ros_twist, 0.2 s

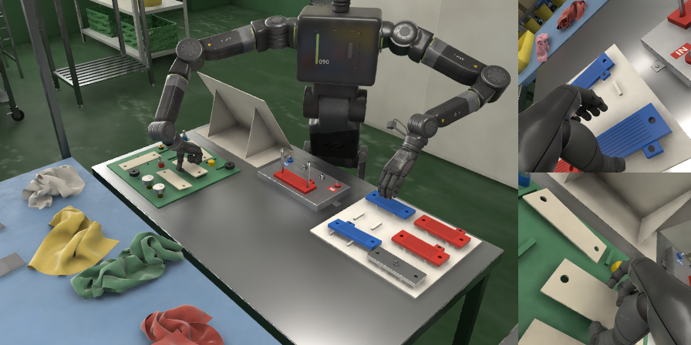R 307 -496 25, 0 0 -100, -81 59 0, 33, tips 15 14 115, 15 79 116, 6 44 64, -10 41 57, -21 40 52. L 392 227 83, 0 0 -100, -81 59 0, 71, tips 15 -4 125, 21 -90 126, 4 -90 125, -13 -90 122, -27 -88 109. Base. Camera 1779 129 968, -83 -20 -52, -23 97 -2

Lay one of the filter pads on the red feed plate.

right_twist: {linear: {x: 0.003, y: -0.004, z: 0.115}, angular: {x: 0.00, y: 0.00, z: 0.00}}
right_gripper: {position: 0.018}
right_thumb: {thumb_x: 0.000, thumb_y: 0.000, thumb_z: 0.000}
right_index: {index_x: -0.002, index_y: 0.006, index_z: 0.001}
right_middle: {middle_x: 0.000, middle_y: 0.005, middle_z: -0.003}
right_ring: {ring_x: -0.005, ring_y: 0.004, ring_z: -0.002}
right_little: {little_x: -0.002, little_y: 0.005, little_z: -0.004}
left_twist: {linear: {x: 0.000, y: 0.000, z: 0.000}, angular: {x: 0.00, y: 0.00, z: 0.00}}
left_gripper: {position: 0.072}
left_thumb: {thumb_x: 0.000, thumb_y: 0.000, thumb_z: 0.000}
left_index: {index_x: 0.000, index_y: 0.000, index_z: 0.000}
left_middle: {middle_x: 0.000, middle_y: 0.000, middle_z: 0.000}
left_ring: {ring_x: 0.000, ring_y: 0.000, ring_z: 0.000}
left_little: {little_x: 0.000, little_y: 0.000, little_z: 0.000}
cmd_vel: {linear: {x: 0.000, y: 0.000}, angular: {z: 0.00}}
